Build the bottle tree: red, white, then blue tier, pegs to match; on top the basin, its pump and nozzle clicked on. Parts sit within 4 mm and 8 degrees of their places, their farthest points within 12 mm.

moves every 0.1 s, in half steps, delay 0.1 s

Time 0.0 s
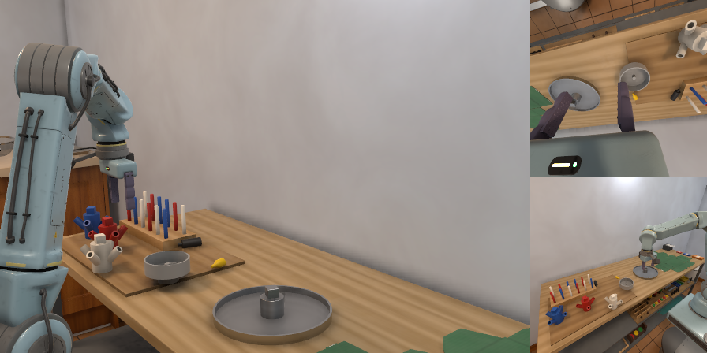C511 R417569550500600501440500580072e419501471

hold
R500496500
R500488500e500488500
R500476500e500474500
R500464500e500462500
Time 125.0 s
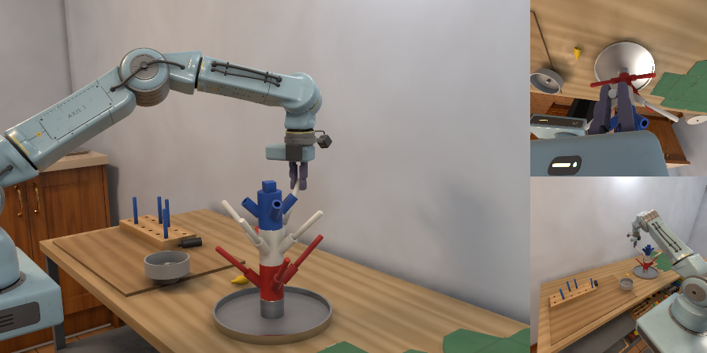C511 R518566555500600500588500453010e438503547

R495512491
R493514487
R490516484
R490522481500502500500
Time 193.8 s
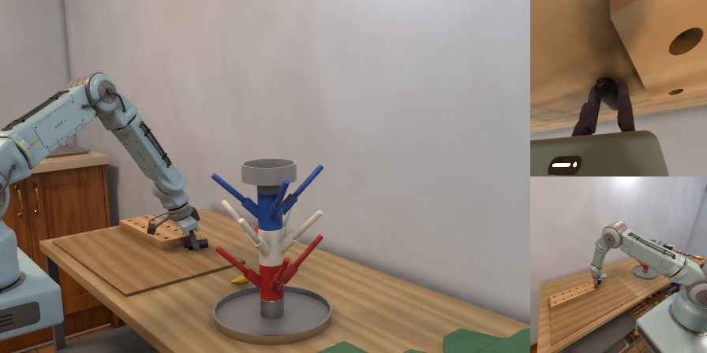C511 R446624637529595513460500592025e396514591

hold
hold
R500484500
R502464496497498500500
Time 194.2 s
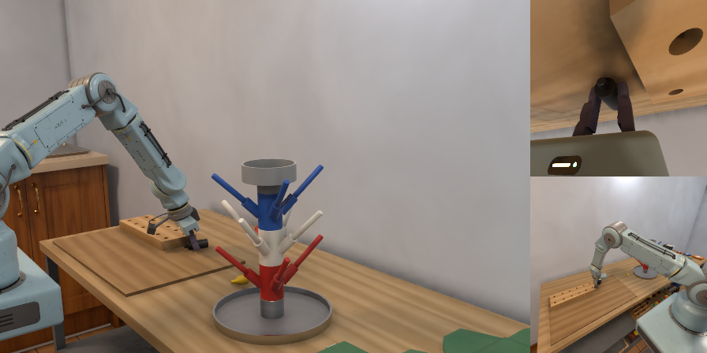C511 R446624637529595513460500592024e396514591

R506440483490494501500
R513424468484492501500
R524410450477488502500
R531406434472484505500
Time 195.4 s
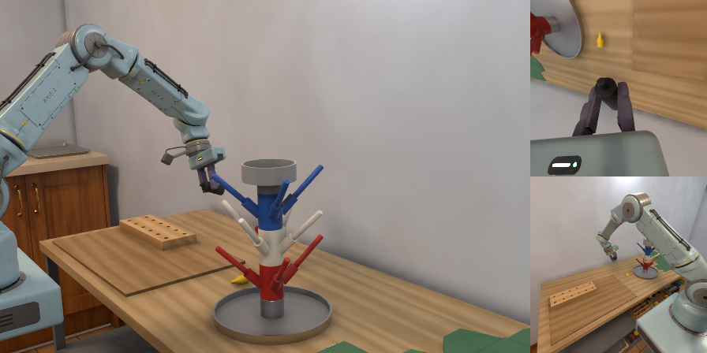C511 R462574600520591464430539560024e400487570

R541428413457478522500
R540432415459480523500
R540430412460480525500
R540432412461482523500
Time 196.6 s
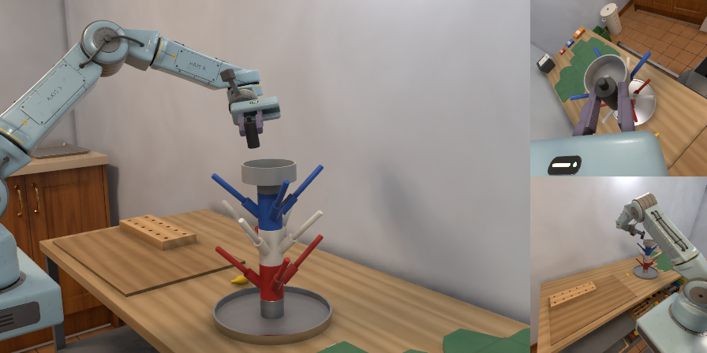C511 R490531540504542409401511501024e414488560

R531510437487496512500
R519534462491498508500
R509540486
R503532497
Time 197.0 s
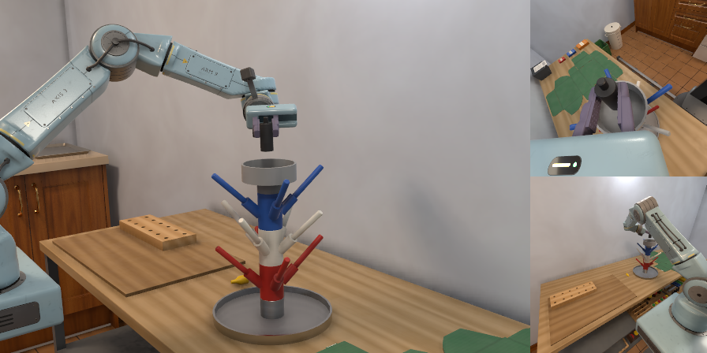C511 R497532525502532405400501498024e420490557

R499518499500500500500
R500506500
hold
hold
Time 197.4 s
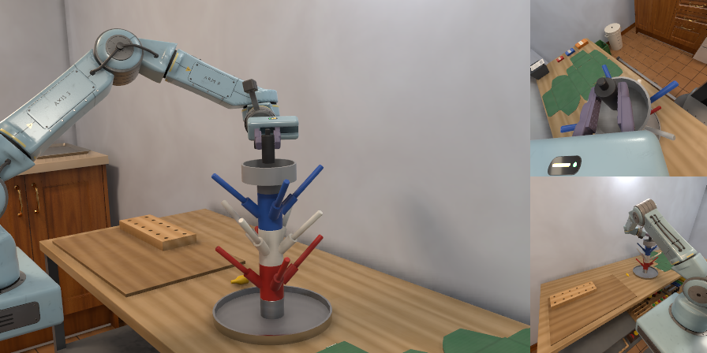C511 R498536525503531405400501497024e421492558

R500510500
R500520500
R500520500
R500516500
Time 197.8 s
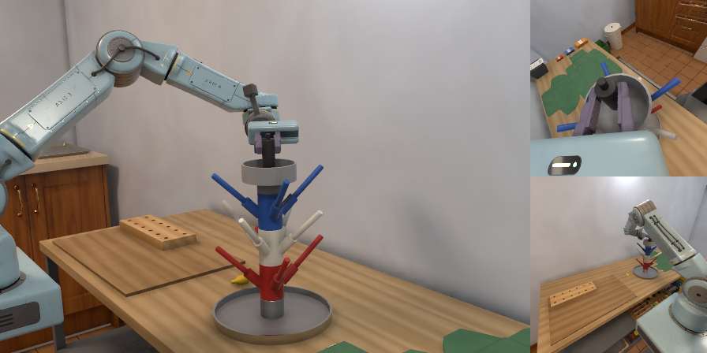C511 R498539525503531405400501497024e422493558

R500514500
R501512501
R500508500
hold
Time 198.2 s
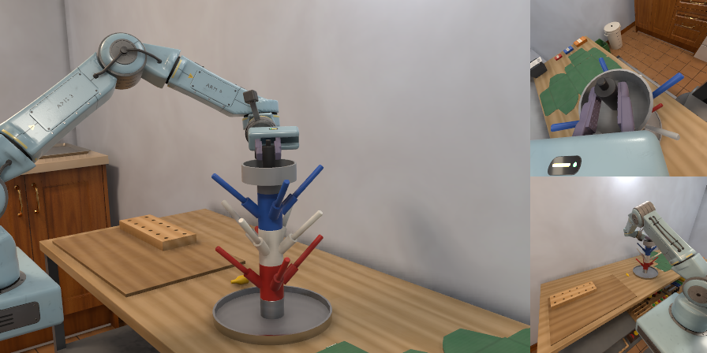C511 R498542525503531405400501497024e423494558

hold
hold
R500512503
R500522503
R500528500
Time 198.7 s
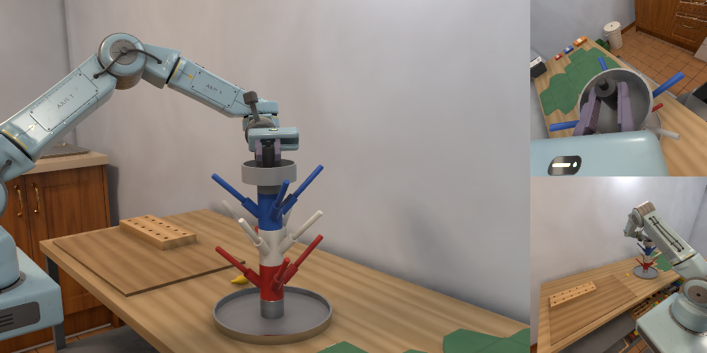C511 R498543525503531405400501497024e423495559

R500530500501500501500
R501532501
hold
hold
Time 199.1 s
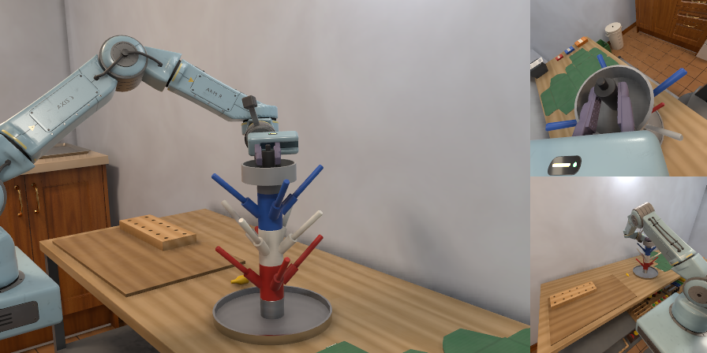C511 R498544525503530405400502497024e424496559

R500516500503500503500
R500506500501500501517
R500504500500500500500
R500502500
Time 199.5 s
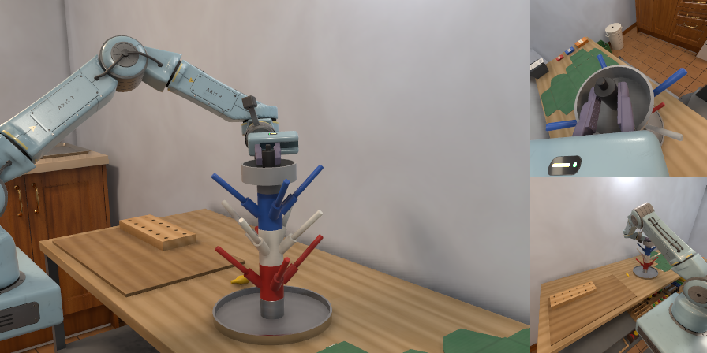C511 R498544525503530405400502497025e423496560

hold
R499498501
R497496514
R492490530
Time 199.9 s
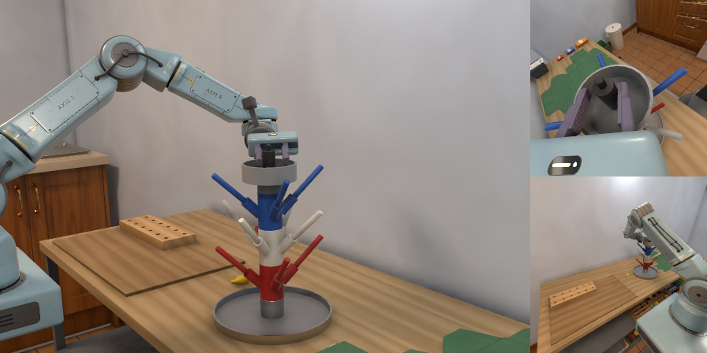C511 R498545525503530405400503497041e423496560

R492486549504500496500
R494484566510502493495
R490486585520504483500
R482494600530508477500
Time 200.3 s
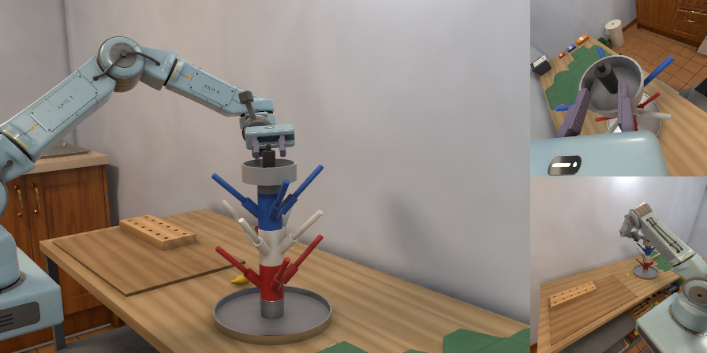C511 R496542535504533406400505498041e421496563

R474508600536512471500
R470528590540514470500
R465548573542516471500
R461564557543518470500
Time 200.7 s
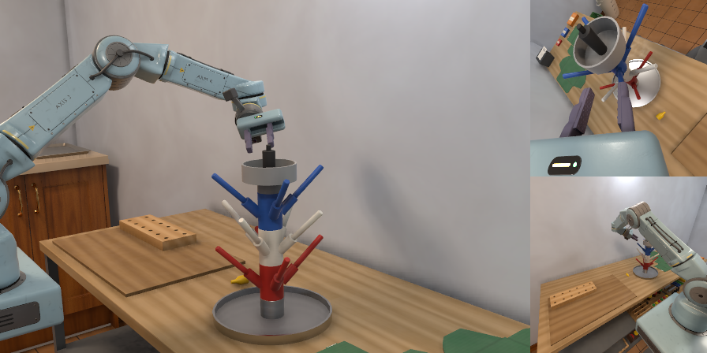C511 R491544557506556417404525510036e416494565

R464576543546520470500
R465582533547524471500
R471584525547526474500
R477584519547528477500
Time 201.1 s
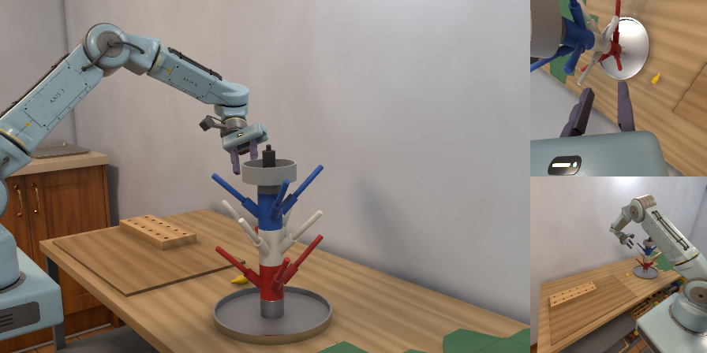C511 R483560567511579439414538535036e412487562

R481584515547528480500
R486588514547528483500
R490592513548530484500
R494592511546530487500
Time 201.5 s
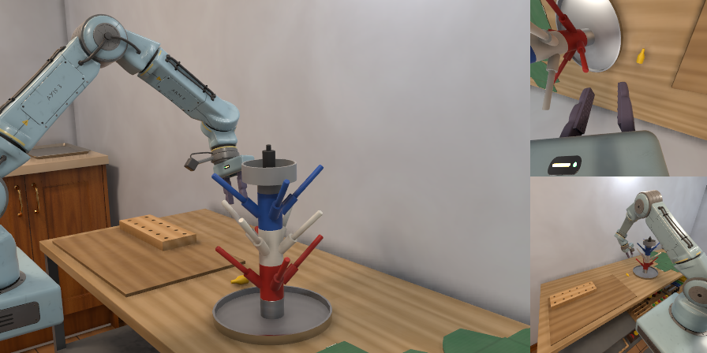C511 R478579571514594468431533565036e413484556

R498598510545528490500
R504602510543526492500
R508598509535522496500
R513586510527516496500
